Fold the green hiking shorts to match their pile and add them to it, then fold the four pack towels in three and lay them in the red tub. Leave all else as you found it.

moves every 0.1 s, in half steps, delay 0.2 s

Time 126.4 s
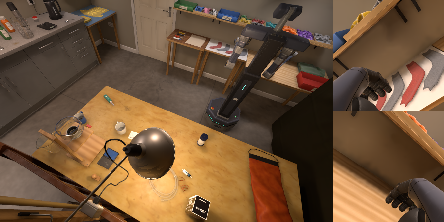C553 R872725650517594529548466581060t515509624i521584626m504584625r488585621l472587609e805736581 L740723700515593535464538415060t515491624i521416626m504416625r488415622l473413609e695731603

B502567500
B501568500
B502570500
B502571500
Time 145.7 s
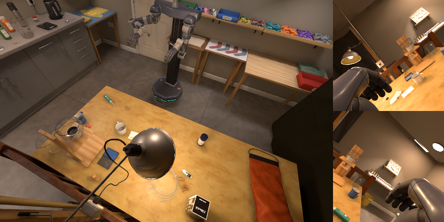C553 R425696604467577445460436434060t515509624i521585626m504584625r488585621l472587609e411688715 L515701555469580449541560569060t515491624i521416626m504416625r488415622l473413609e562736641

L493484489
hold
hold
L502500502
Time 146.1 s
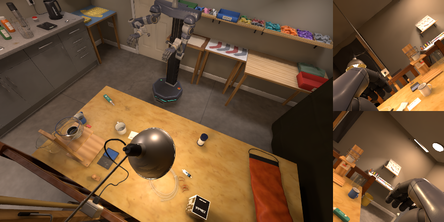C553 R425696604467577445460436434060t515509624i521585626m504584625r488585621l472587609e411688715 L511696551467576445539564566060t515491624i521416626m504416625r488415622l473413609e558735638

B500500501
B500500504
B500500511
B500500519
B500500527
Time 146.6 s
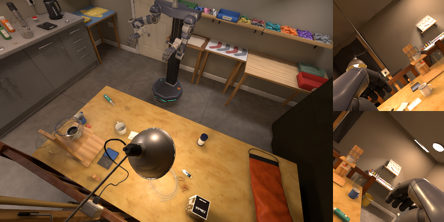C553 R426696603467577445461436434060t515509624i521585626m504584625r488585621l472587609e411688713 L512696551467576444539564566060t515491624i521416626m504416625r488415622l473413609e559735639

B500500535
B500500542
B500500548
B500500554
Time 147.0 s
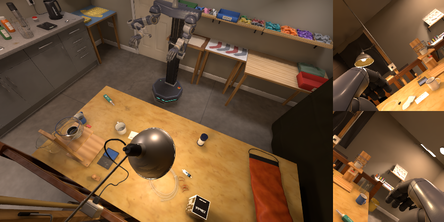C553 R434696593472577442467436431060t515509624i521585626m504584625r488585621l472587609e409688700 L525696550473576442533564569060t515491624i521416626m504416625r488415622l473413609e564735642

B500500560
B500500565
B500500570
B500500573
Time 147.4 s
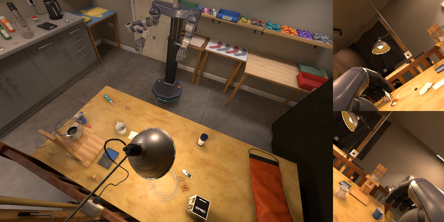C553 R453696577483577438480436426060t515509624i521585626m504584625r488585621l472587609e409688677 L549696550483576438520564574060t515491624i521416626m504416625r488415622l473413609e572735648

B500500576
B500500579
B500500580
B500500580
